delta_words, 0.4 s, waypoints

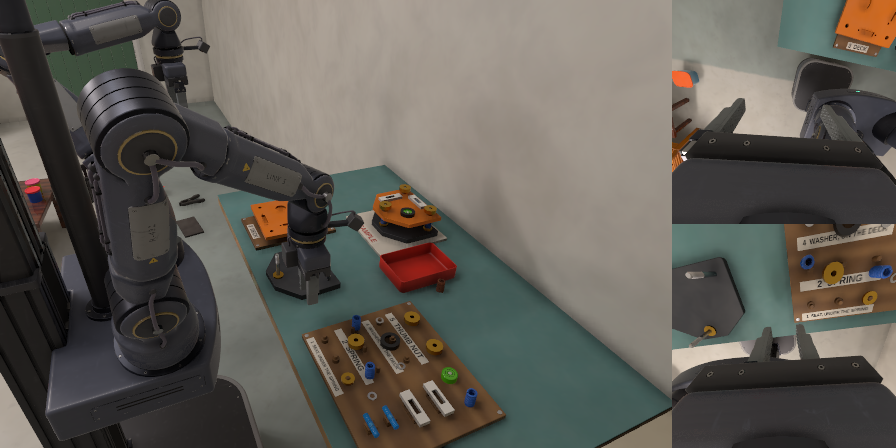R -41 574 657, 0 100 1, 35 1 -93, 34. L -398 387 1139, 0 100 0, 49 0 -87, 110. Base. Camera 663, 1 54 84, 100 -2 0

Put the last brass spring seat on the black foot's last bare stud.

R right 75 down 36 near 140 tipaway 0 L right 0 B500500500
